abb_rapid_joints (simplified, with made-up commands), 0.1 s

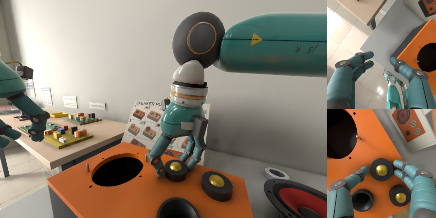R joints 84 36 -67 109 -109 88 -37, 423 4 135, 20 12 -97, 58 -82 2, 53, tips 0 -36 145, 12 34 147, -12 35 147. L joints 67 95 -51 133 -96 81 -19, 388 325 205, 29 7 -95, 22 -97 0, 35, tips 0 27 146, 12 -25 147, -12 -25 147. Torso joints 480. Base. Camera 200 9 293, 98 9 -15, 10 -100 0
T_ROB_R: MoveAbsJ [83.9,36.2,-66.9,109.4,-108.7,87.5,-36.8], v10, fine, tool0;
T_ROB_R: g_MoveTo 53.4;
T_ROB_R: Set_thumb [0.0,-36.0,145.2];
T_ROB_R: Set_index [11.5,33.6,146.6];
T_ROB_R: Set_middle [-11.5,35.4,146.7];
T_ROB_L: MoveAbsJ [66.8,94.6,-50.6,133.0,-96.3,80.7,-18.7], v10, fine, tool0;
T_ROB_L: g_MoveTo 34.7;
T_ROB_L: Set_thumb [0.0,26.8,145.8];
T_ROB_L: Set_index [11.5,-24.9,146.7];
T_ROB_L: Set_middle [-11.5,-25.1,146.8];
Set_torso [479.7];
Set_base [0.0,0.0,0.0];

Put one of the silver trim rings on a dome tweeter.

T_ROB_R: g_MoveTo 62.0;
T_ROB_R: Set_thumb [0.0,-40.0,145.2];
T_ROB_R: Set_index [11.5,39.6,146.6];
T_ROB_R: Set_middle [-11.5,39.7,146.7];
T_ROB_L: g_MoveTo 34.3;
T_ROB_L: Set_thumb [0.0,26.9,145.5];
T_ROB_L: Set_index [11.5,-25.6,146.5];
T_ROB_L: Set_middle [-11.5,-25.4,146.8];
Set_base [0.0,0.1,0.0];
